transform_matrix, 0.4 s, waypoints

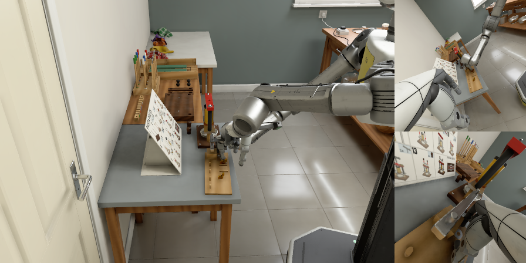R 681 -58 15, 0 -1 -100, 50 -87 0, 21, tips 15 25 122, 17 76 124, 7 47 80, -11 44 71. L 500 427 373, 0 -1 -100, -50 86 -1, 34, tips 13 -16 134, 16 -86 136, 7 -47 80, -11 -43 71. Base. Camera 344 1339 1007, 27 -82 -51, -95 -31 0
right matrix: 0.867 0.498 -0.002 0.681 0.498 -0.867 -0.006 -0.058 -0.004 0.004 -1.000 0.015; gripper: 0.021; thumb: 0.015 0.025 0.122; index: 0.017 0.076 0.124; middle: 0.007 0.047 0.080; ring: -0.011 0.044 0.071
left matrix: -0.864 -0.503 -0.001 0.500 -0.503 0.864 -0.007 0.427 0.004 -0.005 -1.000 0.373; gripper: 0.034; thumb: 0.013 -0.016 0.134; index: 0.016 -0.086 0.136; middle: 0.007 -0.047 0.080; ring: -0.011 -0.043 0.071
base: 0.000 0.000 0.000

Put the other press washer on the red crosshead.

right matrix: 0.867 0.498 -0.002 0.681 0.498 -0.867 -0.003 -0.058 -0.003 0.002 -1.000 0.012; gripper: 0.016; thumb: 0.016 0.028 0.122; index: 0.018 0.073 0.123; middle: 0.007 0.048 0.080
left matrix: -0.864 -0.503 -0.001 0.500 -0.503 0.864 -0.007 0.426 0.004 -0.005 -1.000 0.372; thumb: 0.012 -0.015 0.134; index: 0.016 -0.085 0.135; ring: -0.011 -0.043 0.072
